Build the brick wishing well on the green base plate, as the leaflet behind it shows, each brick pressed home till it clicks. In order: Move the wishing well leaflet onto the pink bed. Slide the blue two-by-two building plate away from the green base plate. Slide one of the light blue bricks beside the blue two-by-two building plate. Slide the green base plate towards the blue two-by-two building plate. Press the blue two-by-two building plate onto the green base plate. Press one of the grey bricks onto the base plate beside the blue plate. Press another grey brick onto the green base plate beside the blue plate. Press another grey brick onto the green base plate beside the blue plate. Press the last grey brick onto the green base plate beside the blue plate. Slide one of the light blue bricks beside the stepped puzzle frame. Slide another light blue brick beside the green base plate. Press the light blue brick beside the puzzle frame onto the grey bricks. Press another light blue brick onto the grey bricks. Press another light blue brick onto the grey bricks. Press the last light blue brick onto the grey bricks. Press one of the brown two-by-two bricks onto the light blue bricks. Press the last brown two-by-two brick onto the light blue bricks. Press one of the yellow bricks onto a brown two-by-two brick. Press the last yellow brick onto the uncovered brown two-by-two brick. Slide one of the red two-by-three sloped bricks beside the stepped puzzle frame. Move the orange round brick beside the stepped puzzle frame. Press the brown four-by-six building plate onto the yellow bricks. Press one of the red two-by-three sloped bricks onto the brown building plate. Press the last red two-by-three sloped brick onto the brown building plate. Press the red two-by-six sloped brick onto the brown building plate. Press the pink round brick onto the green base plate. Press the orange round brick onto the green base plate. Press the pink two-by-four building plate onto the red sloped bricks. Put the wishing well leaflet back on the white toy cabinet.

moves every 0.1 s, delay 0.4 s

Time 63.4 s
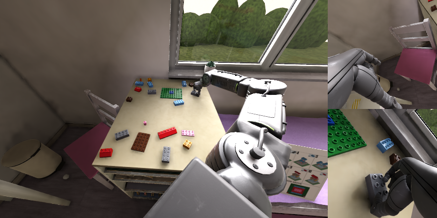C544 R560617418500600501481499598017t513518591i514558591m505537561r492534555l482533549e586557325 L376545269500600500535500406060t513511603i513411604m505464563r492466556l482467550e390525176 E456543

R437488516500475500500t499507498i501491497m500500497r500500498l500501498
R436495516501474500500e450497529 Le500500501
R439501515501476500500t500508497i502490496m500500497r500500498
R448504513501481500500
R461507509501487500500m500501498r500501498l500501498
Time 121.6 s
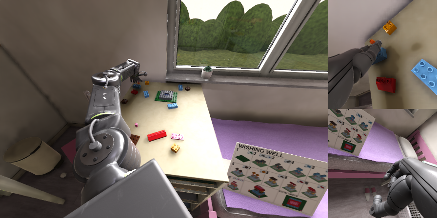C542 R642604185500600500573500568022t514515590i513563592m505537562r492534555l482533550e569564120 L449609435492599485516486402025t548413562i522380582m503371586r485380584l467399574e444555345 E555541

L504503497
L511501494t501500500
L519501490t499500500m501500501
L526500486500501500500t499500500
L530499484t498499500m502502503
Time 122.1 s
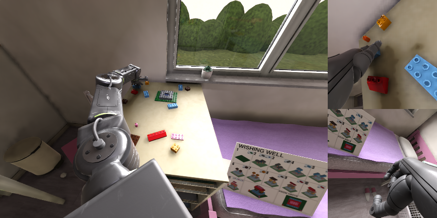C542 R642604185500600500573500568022t514515590i513563592m505537562r492534555l482533550e569564120 L449616435492599485516486402025t547413563i522380582m503370584r485378582l466396571e445557346 E555541

L532499484t501500500m502505506
L532499484499500500500t501500500m502505506
L532500484t501500500
L532500483t501500500
L532500483
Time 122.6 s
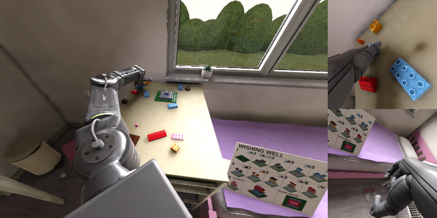C542 R642604185500600500573500568022t514515590i513563592m505537562r492534555l482533550e569564120 L456617432492599486516487402027t547413562i522380582m503368582r485378582l466396571e441557344 E555541

L532500483m502504504
L532501484m502504504
L530501485m502504504
L527501486t498499500
Re500500499 L521499489m502504505e507495503
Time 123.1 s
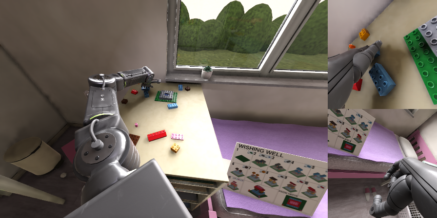C542 R642604185500600500573500568022t514515590i513563592m505537562r492534555l482533550e569564120 L470616425491599486516488402026t548413562i522380582m503370584r485378582l466396571e440556344 E555541

L512497494
L504492497t501500500
L500486499
L499481499t499500500
L499478499m499498498
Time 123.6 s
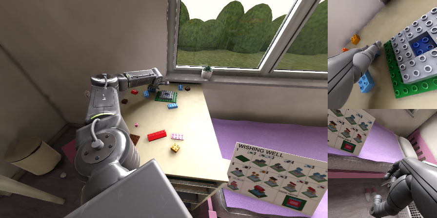C542 R642604185500600500573500568022t514515590i513563592m505537562r492534555l482533550e569564120 L484616419491599486516488402025t547413562i522380582m503371585r485378582l466396571e443556345 E555541

L499481499t497499500m499497496
Lt499499500
L500495500t498499500
Lt501500500
hold
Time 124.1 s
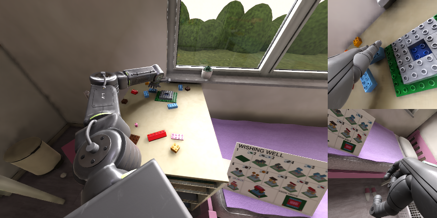C542 R642604184500600500573500568022t514515590i513563592m505537562r492534555l482533550e569564120 L485611418492599485516487402024t548413562i522380582m505374589r485378582l466396571e442554345 E555541

hold
Lt503502501i500501501m499501501
Lt514513508i497508508m499516512r501507506l500502502
Lt518536523i493518516m499560518r502542519l502515512
Lt504560536i492526519m501585490r505577502l509551513
Lt470575535i494519512m502570466r506576469l515566487
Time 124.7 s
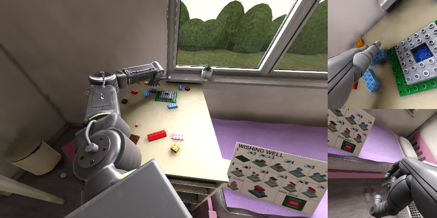C542 R642604185500600500573500568022t514515590i513563592m505537562r492534555l482533550e569564120 L485608418492598485516486402024t547413562i522380582m504372586r485378582l466396571e442554345 E555541

Lt450564520i497515507m502532463r505544459l512550468
Lt461537507m501507482r502512470l510519469
Lt478518498m500502494
Lt492509498m500500496r500500495l501500495
Lt495505498l501500496
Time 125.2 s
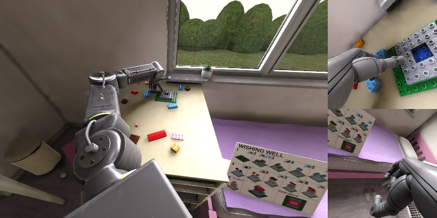C542 R642604184500600500573500568022t514515590i513563592m505537562r492534555l482533550e569564120 L485608418491598485516486402026t556469598i514405601m504457584r490454587l472448584e442554345 E555541

hold
hold
hold
hold
hold
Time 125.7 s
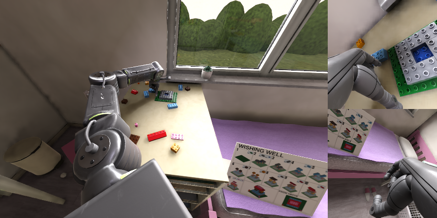C542 R642604184500600500573500568022t514515590i513563592m505537562r492534555l482533550e569564120 L485608418491598485516486402057t514509604i513414605m505463564r492466556l482467552e442554345 E555541

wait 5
Lt501501500
Lt502501500
Lt500501500
hold
Lt499500500
L498499500500501500500t500497501i500503501
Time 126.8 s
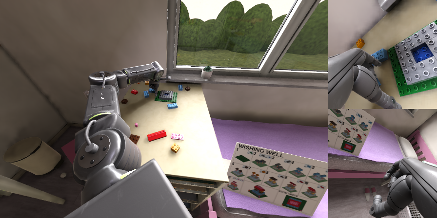C542 R642604185500600500573500568022t514515590i513563592m505537562r492534555l482533550e569564120 L485608418491598485516486402059t512510603i513414605m505463563r492466556l482467550e442554345 E555541

L490496504502505499500t500492501i500508496
L481493510503512498500t500489498i500512491
L472494514505521496500t500489493i500510488
L467498517506530495500t500489488i500502494
L465505517507535494500t500496493i500502495
L466511517507536493500t500496495i500501499
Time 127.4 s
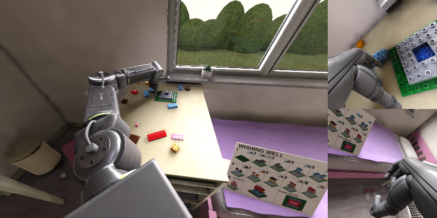C542 R642604184500600500573500568022t514515590i513563592m505537562r492534555l482533550e569564120 L484607419491599486513487402050t513506604i513422605m505463563r492466556l482467550e442554344 E555541

L471517514506531493500t500498500i500504498m500500499r500500499
L477520512505524494500t500499498i500500499r499500500
L485515507504515496500t500498500i500502499r500500499
Lt500494500i501505499m500500498r500500498l500500498
Lt500500499i500499500m500500501r500500501l500500501
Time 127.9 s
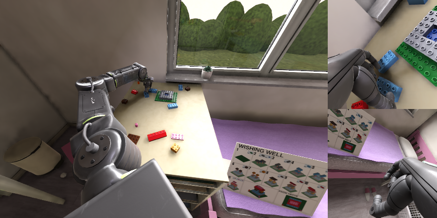C542 R642604185500600500573500568022t514515590i513563592m505537562r492534555l482533550e569564120 L471609426496600497467495406034t513493594i513429594m505463563r492466556l482467550e433557339 E555541

L499499499r500500501l500500501
hold
L500500499t500499498i500502499
L500504499t500496498i500505499
L499508498t500496499
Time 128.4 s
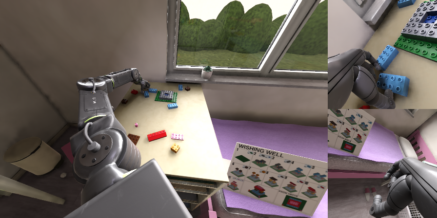C542 R642604185500600500573500568022t514515590i513563592m505537562r492534555l482533550e569564120 L466614429500600501451501413030t513490593i513432593m505463562r492466555l482467550e432558339 E555541

L499509498t500496499i500504499
L499508499t501495500i501505500
L500505499i501505500
L500503499i500505500
L500501499t500498500i500505500
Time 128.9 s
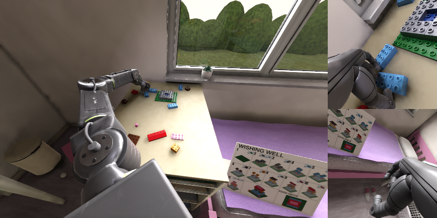C542 R642604185500600500573500568022t514515590i513563592m505537562r492534555l482533550e569564120 L466616429500600501451501413027t513488591i513434592m505463563r492466555l482467550e433558339 E555541

Li501505500
Lt500498500i501505500
Lt500499499i500502499m500500499
Lt500496498i500503498m500500498r500500499l500500499
L500499499t500496499m500500497r500500497l500500498
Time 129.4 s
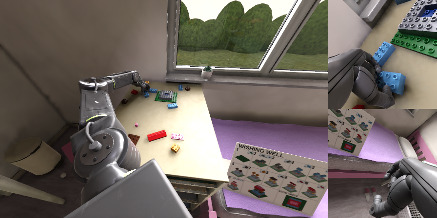C542 R642604185500600500573500568022t514515590i513563592m505537562r492534555l482533550e569564120 L466618429500600501451501413018t514483591i514441592m505463563r492466555l482467550e433558340 E555541

L503492499500498499500t500495499i501505499
L508483500500495499500t500496499m500500497l500500498
L517477500500486500500r500499498l501500498
L526474501500477500500t500495498i501507497m500500497
L531477501500470500500t500494498i501508497r500500498l501499498
L533482502500467500500t500493498i501509497m500500498r500500498
L533487502501466500500t501492497i502510496m500500498r500500498l500500498
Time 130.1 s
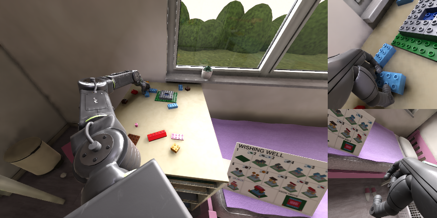C542 R642604185500600500573500568022t514515590i513563592m505537562r492534555l482533550e569564120 L467616429501600501453501412016t514481591i514442592m505463559r492466553l482467548e433558339 E555541

L533491502501466500500
Re501500500 L533494502501467500500t501491496i502511495m500500498r500499498l500500498e538489517
L534496502501467500500
L536498502501467500500
L537501502500467500500t500491497m500499499r500499499l500499499
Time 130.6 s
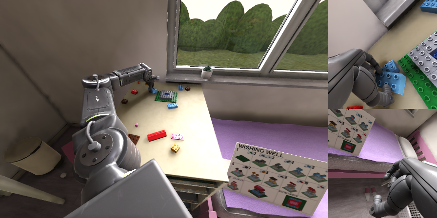C542 R642604185500600500573500568022t514515590i513563592m505537562r492534555l482533550e569564120 L480607430500600500492500400016t514481591i514442592m505463556r492466550l482466545e438556343 E555541

L535505501500473500500
L529507501500480500500
L518505500500488500500
hold
hold
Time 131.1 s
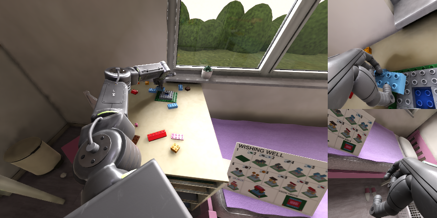C542 R642604185500600500573500568022t514515590i513563592m505537562r492534555l482533550e569564120 L495606431500600501540501408016t515481591i514442592m505463554r492465548l482466543e457552349 E555541

hold
hold
L498501500501501499500
L497503500501501498500
L497504499501501498500
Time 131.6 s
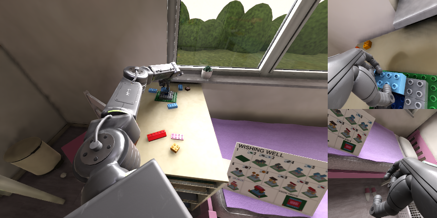C542 R642604184500600500573500568022t514515590i513563592m505537562r492534555l482533550e569564120 L503608431500600501557501418017t515481591i514442592m505462553r492464547l482465543e470552351 E555541

L498504499
L500503499
L501502499
L500501500
L498501501
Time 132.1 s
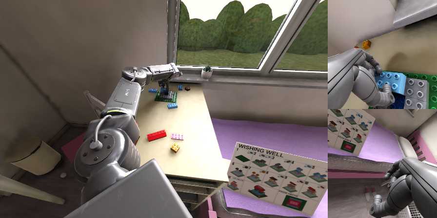C542 R642604184500600500573500568022t514515590i513563592m505537562r492534555l482533550e569564120 L502609431501600501556501417017t515481591i514442592m505462553r492464547l482465543e469553351 E555541

L498501500
L498502498
L499506498
L499511499
L499515500
